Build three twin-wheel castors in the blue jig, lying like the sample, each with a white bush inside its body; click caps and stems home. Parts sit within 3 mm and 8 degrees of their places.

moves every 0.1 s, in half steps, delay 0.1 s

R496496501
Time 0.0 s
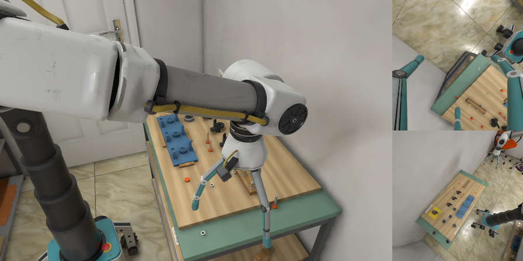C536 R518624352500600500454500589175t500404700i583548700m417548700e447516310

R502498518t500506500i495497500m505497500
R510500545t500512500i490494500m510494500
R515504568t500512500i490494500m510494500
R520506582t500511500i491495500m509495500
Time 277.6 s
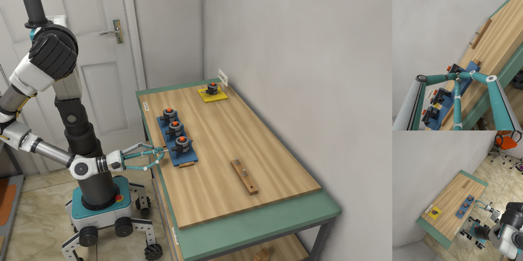C536 R458676462595500530500600500006t500491699i509505699m493504699e311637464

hold
hold
R502500502
R505500503
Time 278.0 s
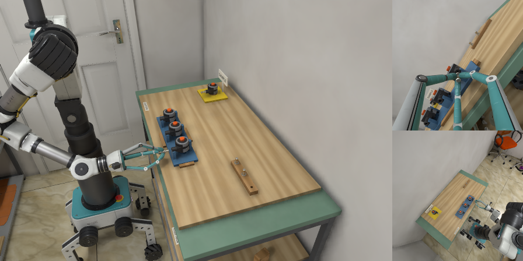C536 R458676462595500530500600500006t500491699i509505699m493504699e311637464

R507500503
R509498504
R510498506
R511498506
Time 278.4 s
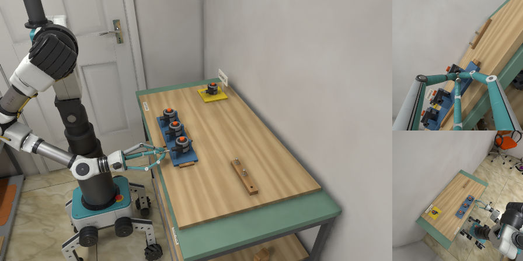C536 R459676462595500530500600500006t500491699i509505699m493505699e312638464

R511500506
R511500506
R511500506
R511498506
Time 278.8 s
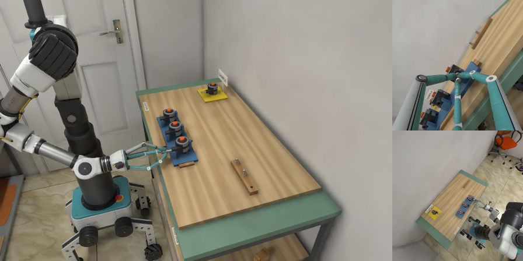C536 R461676463595500530500600500006t500491699i509505699m493505699e313639464

R513498505
R514498507
R511498506
R509500504t501511496i482489491m516491493
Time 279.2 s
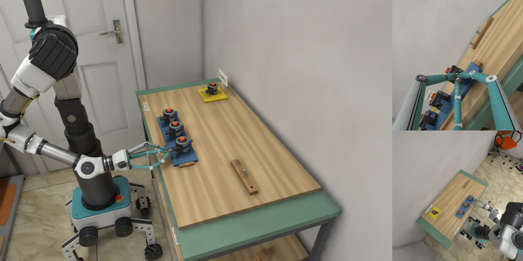C536 R463676464595500530500600500006t500491699i509505699m493505699e314640463

R507500505
R507500505
R507498505
R507498505
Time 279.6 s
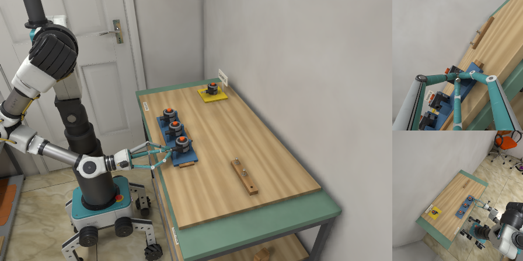C536 R464676464595500530500600500006t500491699i509505699m492504699e315641463

R509498504
R509498504500500498500
R509498504
hold
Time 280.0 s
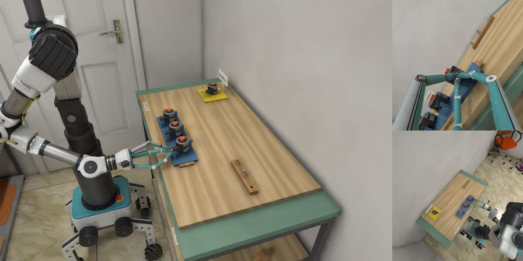C536 R465676464595500530500600500006t500491699i509505699m492504699e316642463

R500500502
hold
hold
R502498502
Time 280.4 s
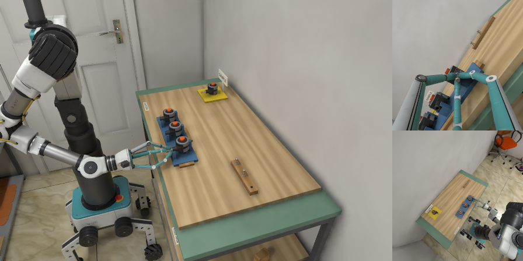C536 R465676464595499531501600500006t500491699i509504699m492504699e316642463

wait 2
R500498502
R498498500
R496500501500500502500
R494500499
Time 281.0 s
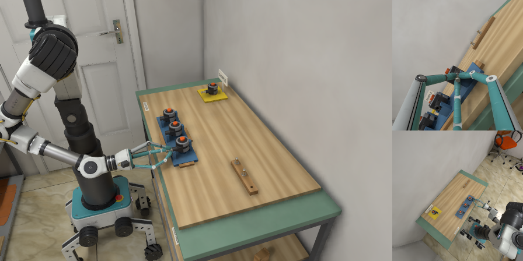C536 R465676464595500531500600500006t500491699i509505699m492504699e316642463

hold
hold
hold
Rt500509497i487493494m512494495
Rt500503499i496497498m504498498
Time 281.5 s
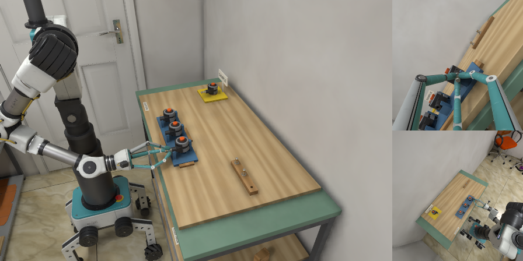C536 R464676464595500531500600500007t500490699i509504699m492504699e315641463

Rt500499500i501500500m499500500
Rt500499500i501501500m499501500
Rt500499500i501501500m499501500
R500498502t500498500i502501500m498501500
Rt500495500i505503500m494504500
Rt500494500
Rt500496500m496503500
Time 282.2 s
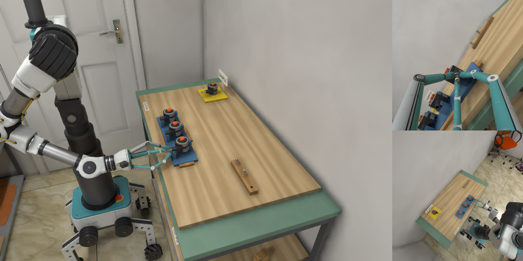C536 R464676464595500531500600500015t500486699i513506699m488506699e315641463

Ri501501500
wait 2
R496498501
R478498495e486484491
R459494489e471468482
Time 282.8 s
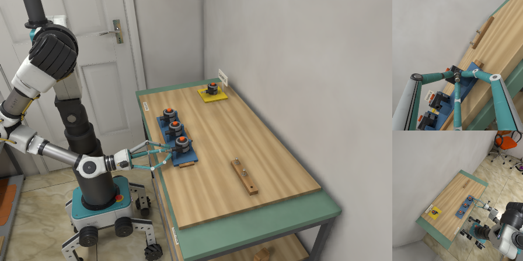C536 R464676464595500531500600500023t500482699i516508699m484509699e315641463

R455468483498498500500e461454470
R470436478498494502500e462454451
R512408471496480509500e487474386
R551398464493466516500e523496310
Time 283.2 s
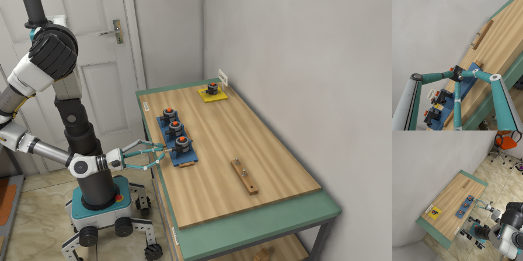C536 R458671461595501532499600500023t500482699i516509699m484509699e309634459

R582408461492458518500e569510257
R592428463492458520500e609502244
R599442468490458521500e643490257
R608450470489458523500e673478281
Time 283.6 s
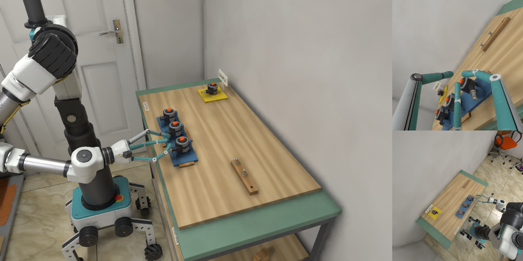C536 R468657456585512552489599494023t500482699i516509699m484509699e318634421

R616458470487458525500e696474313
R626466470484458530500e720474349
R634472468479456533500e740472383
R638478467473460537500e748450406
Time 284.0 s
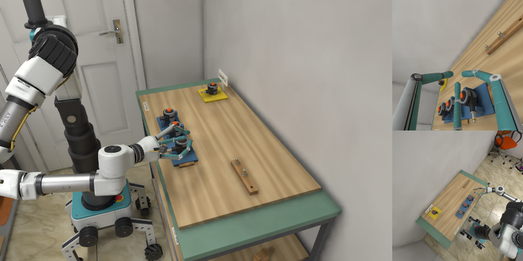C536 R486651451565528571477596482023t500482699i516509699m484509699e351630385

R637484470469464538500
R620492475469470534500
R602498481467476528500
R583504486468482523500
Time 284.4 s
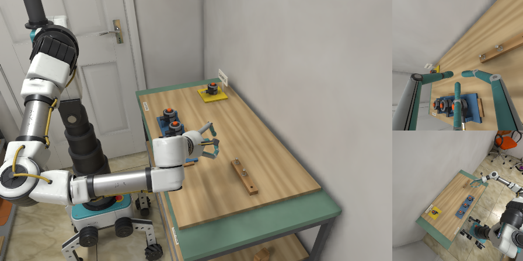C536 R509650446538552577464585461023t500482699i516509699m484509699e394617370

R559504491473488516500
R537502492478494511500
R521502491483498506500
R517504492487500505500e539466508
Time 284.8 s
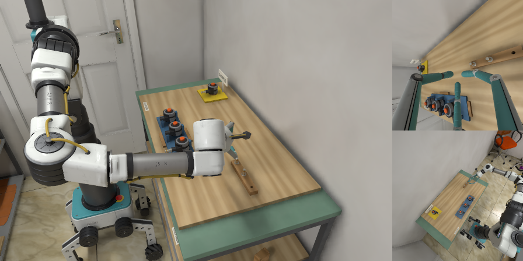C536 R521652444523568570459572444023t500482699i516509699m484509699e417595368

R518504496487498505500e534496513
R518504498487498505500e534518517
R518502498487496505500e533536521
R520504498485496507500
